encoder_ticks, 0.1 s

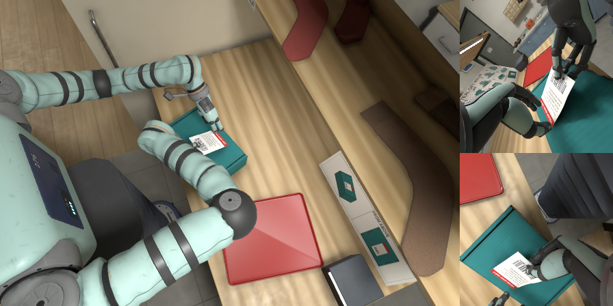R joints 87 23 -93 110 81 -86 -45, 397 37 133, 84 11 -52, -53 4 -85, 0, tips 14 33 104, 19 41 105, 4 43 104. L joints 39 26 -26 94 95 -98 -10, 473 74 136, 6 -2 -100, -15 99 -3, 32, tips 13 -17 104, 18 -61 105, 4 -62 105. Torso joints 348. Base. Camera 281 -315 912, 23 33 -92, 85 -53 2
3035,2308,984,3297,2969,1074,1531,0,14,33,104,19,41,105,4,43,104,2497,2341,1755,3116,3125,937,1938,32,13,-17,104,18,-61,105,4,-62,105,348,0,0,2048

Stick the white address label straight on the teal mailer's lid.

3022,2299,976,3291,2965,1078,1531,0,16,44,100,17,32,101,3,41,104,2503,2317,1742,3097,3097,953,1933,32,13,-18,105,18,-61,105,4,-62,105,348,0,0,2048
